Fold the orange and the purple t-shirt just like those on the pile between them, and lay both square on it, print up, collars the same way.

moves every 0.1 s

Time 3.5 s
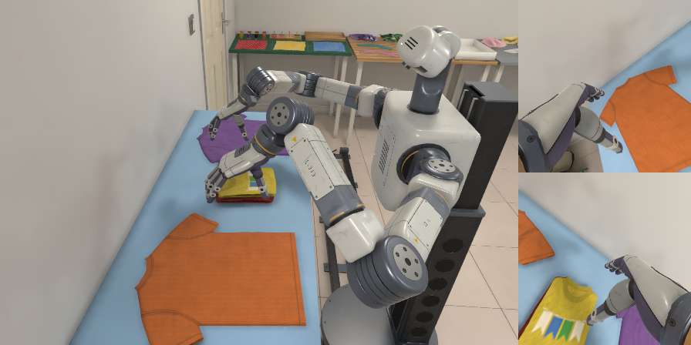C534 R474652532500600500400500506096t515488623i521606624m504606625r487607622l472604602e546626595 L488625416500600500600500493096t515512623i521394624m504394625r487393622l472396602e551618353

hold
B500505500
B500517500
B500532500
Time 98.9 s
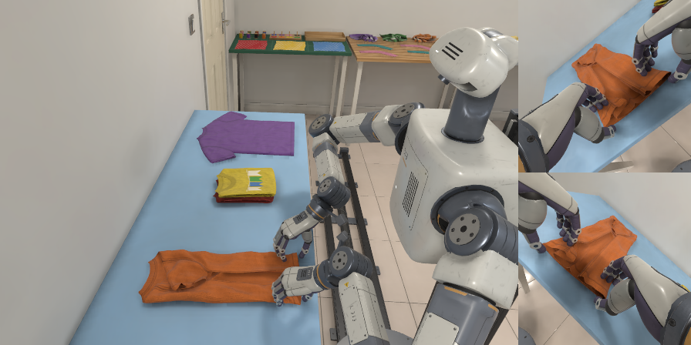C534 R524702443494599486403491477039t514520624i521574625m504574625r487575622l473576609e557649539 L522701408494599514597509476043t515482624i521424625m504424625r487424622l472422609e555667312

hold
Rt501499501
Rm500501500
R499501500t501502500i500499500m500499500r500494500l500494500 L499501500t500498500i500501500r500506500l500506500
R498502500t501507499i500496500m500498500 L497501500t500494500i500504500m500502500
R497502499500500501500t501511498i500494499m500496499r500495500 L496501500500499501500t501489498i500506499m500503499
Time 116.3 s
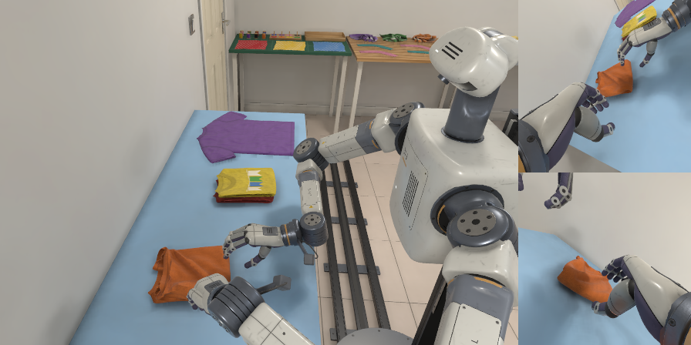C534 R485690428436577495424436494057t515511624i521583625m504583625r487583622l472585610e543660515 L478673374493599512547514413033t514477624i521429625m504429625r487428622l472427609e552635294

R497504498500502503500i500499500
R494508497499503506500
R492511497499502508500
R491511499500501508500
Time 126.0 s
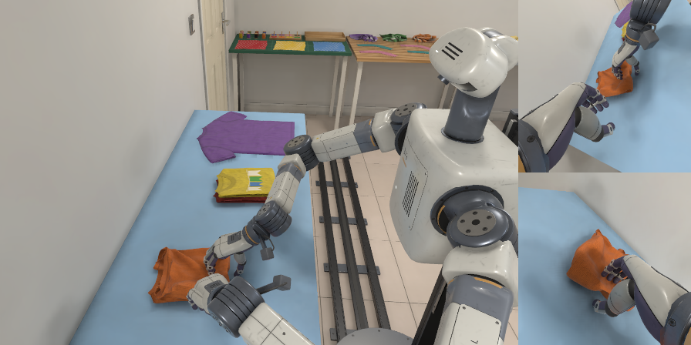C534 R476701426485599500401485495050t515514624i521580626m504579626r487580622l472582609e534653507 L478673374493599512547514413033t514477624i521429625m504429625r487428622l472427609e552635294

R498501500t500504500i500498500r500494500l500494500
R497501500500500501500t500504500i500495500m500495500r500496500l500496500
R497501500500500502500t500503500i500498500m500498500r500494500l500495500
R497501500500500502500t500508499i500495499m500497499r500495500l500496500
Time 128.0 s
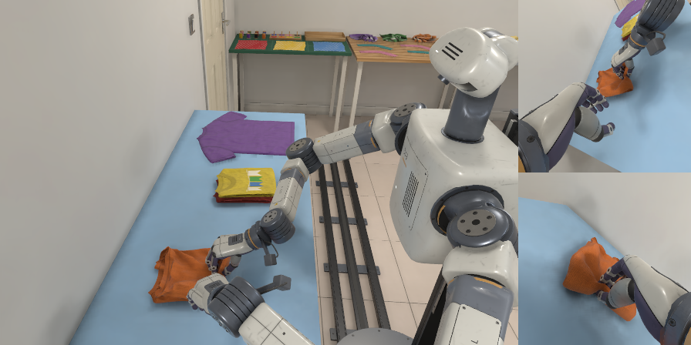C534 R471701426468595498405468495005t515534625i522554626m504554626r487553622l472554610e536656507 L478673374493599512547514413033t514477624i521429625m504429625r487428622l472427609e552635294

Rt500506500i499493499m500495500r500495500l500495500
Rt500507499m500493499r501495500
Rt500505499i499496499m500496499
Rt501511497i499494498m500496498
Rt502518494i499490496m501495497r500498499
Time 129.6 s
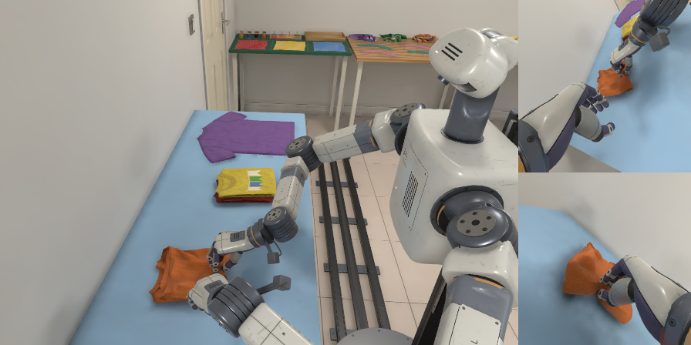C534 R471696426463593498407462495000t515536625i522551626m504551626r487547622l472549610e535655508 L478673374494599512547514413033t514477624i521429625m504429625r487428622l472427609e552635294

R498482500499500503500e498494502
R498481500
R498482500500500502500
R499485500
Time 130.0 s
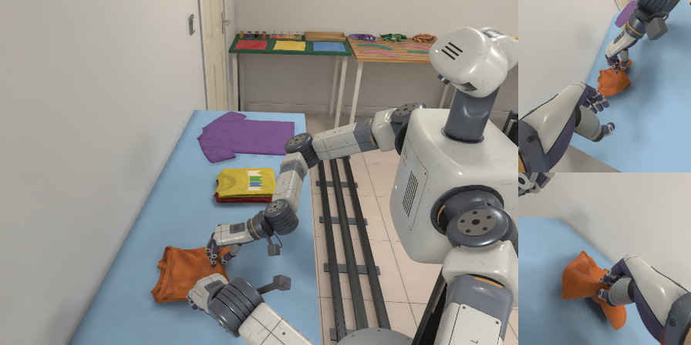C534 R470690426460592498409460495000t515536625i522551626m504551626r487547622l472549610e534652509 L478673374493599512547514413033t514477624i521429625m504429625r487428622l472427609e552635294

R499492500
hold
R500499500
hold
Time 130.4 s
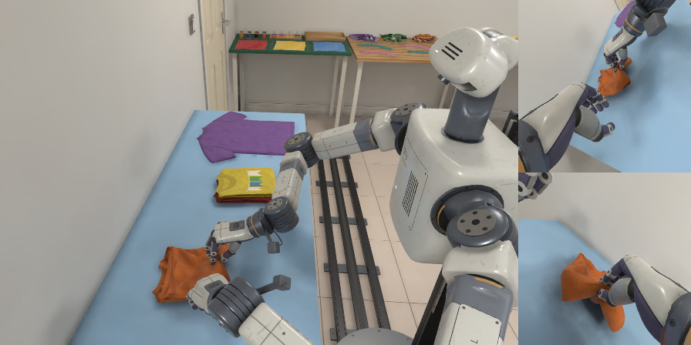C534 R470687426460591498409460495000t515536625i522551626m504551626r487547622l472549610e534652509 L478673374494599512547514413033t514477624i521429625m504429625r487428622l472427609e552635294

hold
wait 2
R499494500
R497487500500500499500
R496480499500500497500
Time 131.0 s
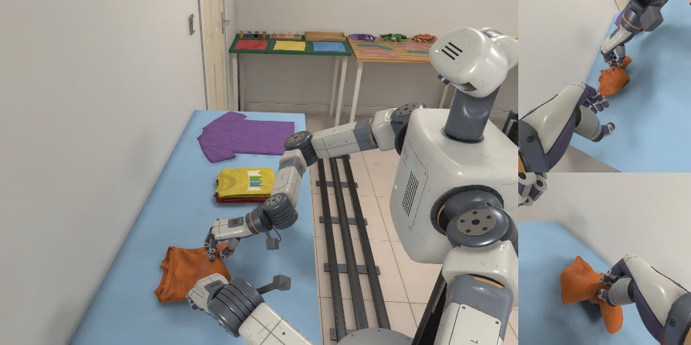C534 R469684426460592498408460496000t515536625i522551626m504551626r487547622l472549610e533650509 L478673374493599512547514413033t514477624i521429625m504429625r487428622l472427609e552635294

R496479499501500496500e492486499
R495475499501500496500e491483498
R494474500500500495500e491482498
R493471500500500494500e490480497
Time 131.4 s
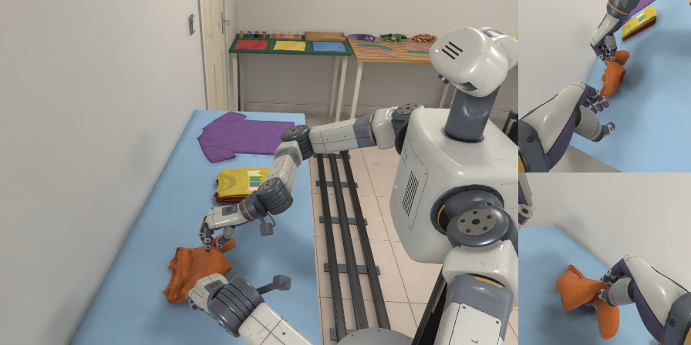C534 R467674425467594498406467495000t515536625i522551626m504551626r487547621l472549610e530644508 L478673374493599512547514413033t514477624i521429625m504429625r487428622l472427609e552635294

R492470500501500494500
R491467499501500493500
R489467499500500491500
R489467499500500490500
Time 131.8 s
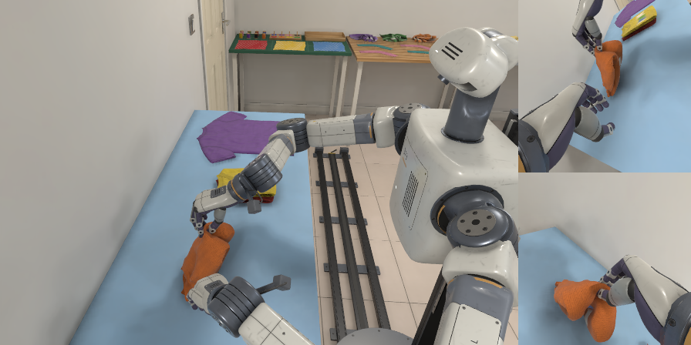C534 R464662425476597499403476495000t515536625i522551626m504551626r487547621l472549610e526636506 L478673374494599512547514413033t514477624i521429625m504429625r487428622l472427609e552635294

R489469500501500491500
R491470500501500492500
R492473500500500492500
R495476500500500493500e494481492
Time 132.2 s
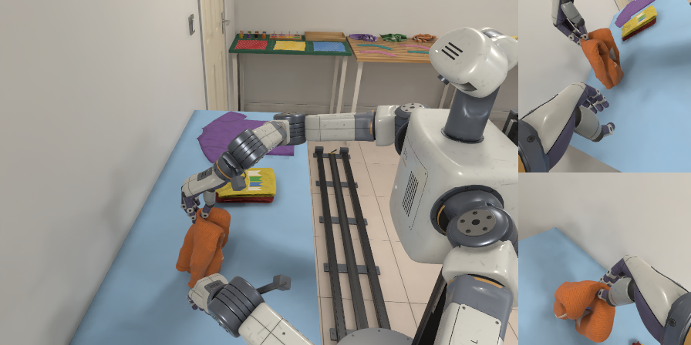C534 R461649425490599499401490495000t515536625i522551626m504551626r487547621l472549610e522628502 L478673374493599512547514413033t514477624i521429625m504429625r487428622l472427609e552635294

R495479501500500494500e495480494
R496481500500500494500e496483494
R497484500500500495500e496488492
R498487501501500496500
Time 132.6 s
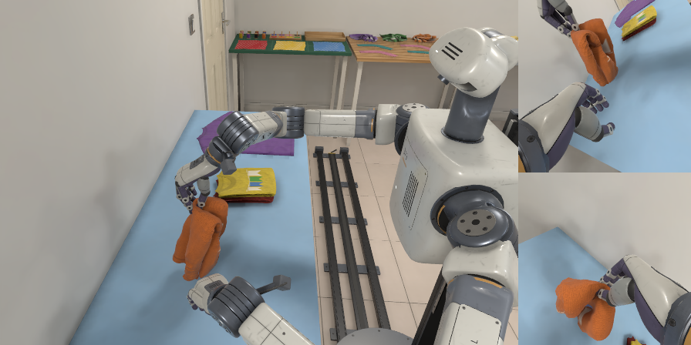C534 R460642425497600500400497495000t515536625i522551626m504551626r487547621l472549610e520621499 L478673374494599512547514413033t514477624i521429625m504429625r487428622l472427609e552635294

R498489501501500497500
R499493500500500498500
hold
hold
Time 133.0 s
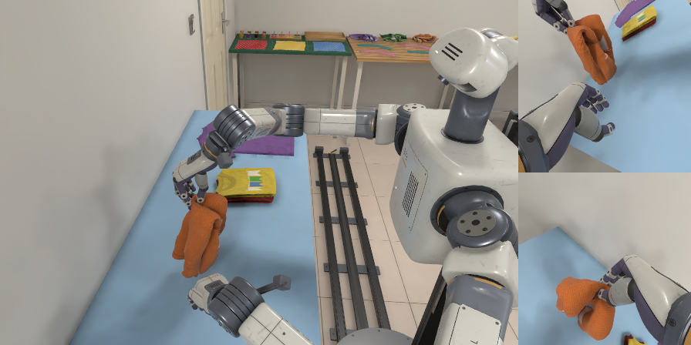C534 R459640425500600500400500495000t515536625i522551626m504551626r487547621l472549610e520619497 L478673374493599512547514413033t514477624i521429625m504429625r487428622l472427609e552635294

hold
hold
hold
hold
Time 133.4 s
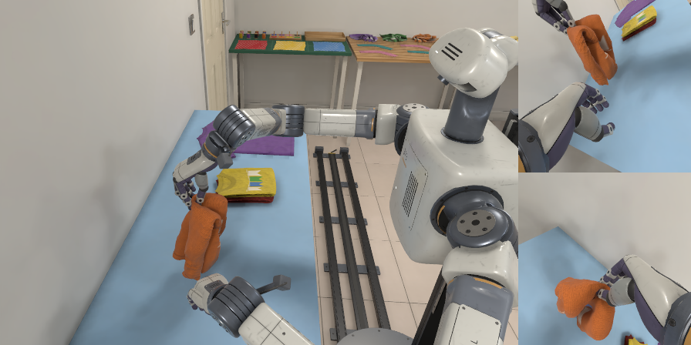C534 R459640425500600500400500495000t515536625i522551626m504551626r487547621l472549610e520619497 L478673374493599512547514413033t514477624i521429625m504429625r487428622l472427609e552635294

hold
hold
hold
hold
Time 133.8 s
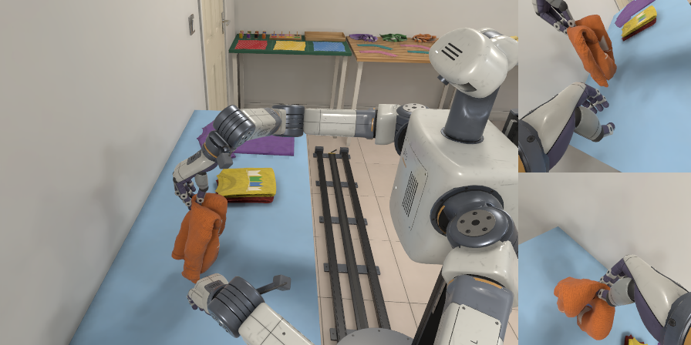C534 R459640425500600500400500495000t515536625i522551626m504551626r487547621l472549610e520619497 L478673374493599512547514413033t514477624i521429625m504429625r487428622l472427609e552635294

hold
hold
hold
hold
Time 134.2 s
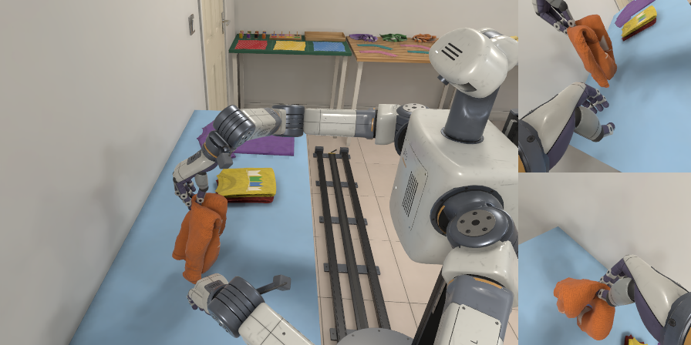C534 R459640425500600500400500495000t515536625i522551626m504551626r487547621l472549610e520619498 L478673374493599512547514413033t514477624i521429625m504429625r487428622l472427609e552635294

hold
hold
hold
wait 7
R501500501500498500500
